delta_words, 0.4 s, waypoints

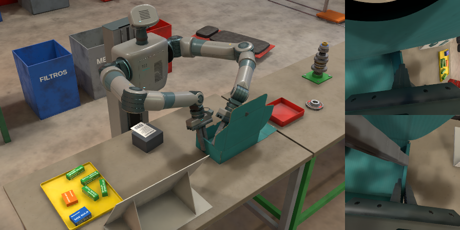R 151 1234 1476, 21 94 -27, -79 0 -61, 10. L 195 1172 1436, -44 79 -42, -63 -61 -48, 0. Base. Camera 1266, 0 57 82, 100 1 0

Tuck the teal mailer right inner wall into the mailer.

R right 1 up 3 near 1 tipaway 0 close 2 L right 1 down 23 away 1 tipaway 1 tipright 2 B500500500
